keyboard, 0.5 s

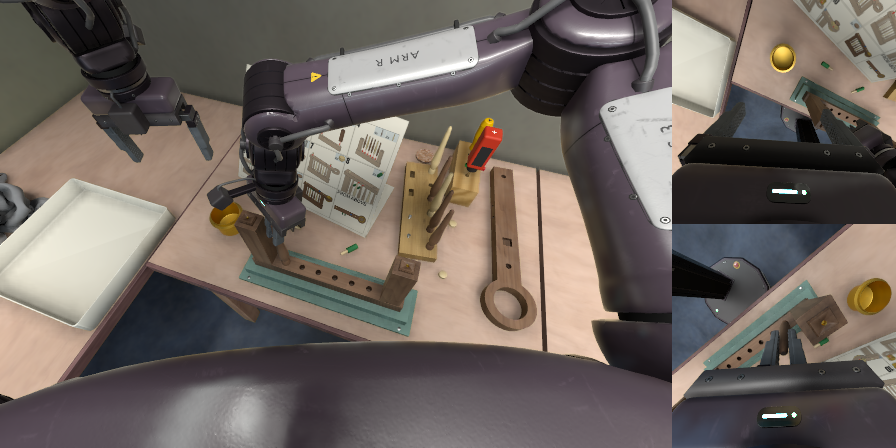R -116 480 262, -17 98 -14, -63 0 78, 12. L -279 351 352, 0 100 0, 100 0 4, 110. Base. Camera 684, 0 86 51, 100 0 0

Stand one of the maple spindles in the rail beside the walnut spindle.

R> d6 r8 w6 z11
